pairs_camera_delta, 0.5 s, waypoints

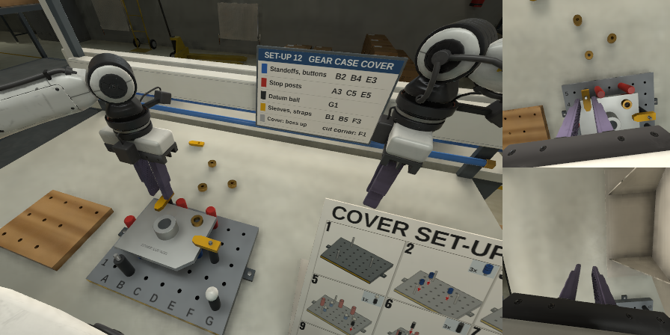R 242 54 434, 0 74 67, -51 58 -64, 27. L -212 54 511, 0 74 68, 95 21 -23, 27. Base. Camera 500, 0 -74 -67

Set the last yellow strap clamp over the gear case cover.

R: position x=+0 y=+0 z=+0 | L: position x=+1 y=-101 z=+140 rotation rx=+13.6 ry=+1.0 rz=-4.7 grip=+48 | base forward=+0 left=+0 turn_left=+0.0
